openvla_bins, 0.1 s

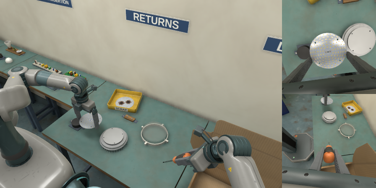R 158 246 795, -38 37 85, 74 -44 52, 32. L -300 158 1179, 1 77 63, 85 33 -41, 126. Base. Camera 968, -1 -78 -63

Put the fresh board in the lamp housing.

128 128 128 128 128 128 0 146 136 123 128 128 128 241 128 128 128
